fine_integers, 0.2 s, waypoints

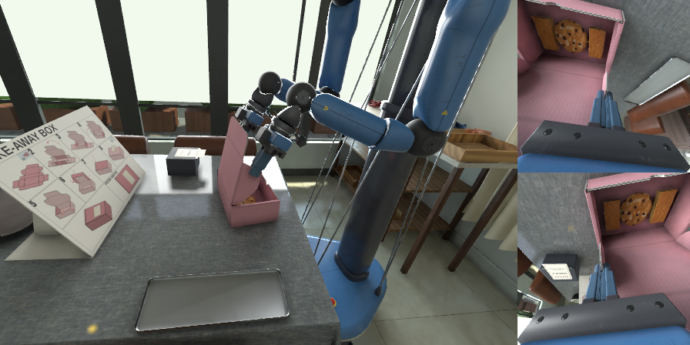R 466 -105 181, 49 3 -87, -7 100 -1, 2. L 455 101 181, 49 2 -87, -3 100 1, 2. Base. Camera 626 643 489, -28 -83 -48, -96 28 7
46604,-10467,18089,-945,26249,138,181,45536,10066,18093,-400,26242,192,182,0,0,0

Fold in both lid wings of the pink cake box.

43061,-10345,14953,393,22530,335,36,42026,9520,14975,-1476,22435,154,16,-21,-17,0
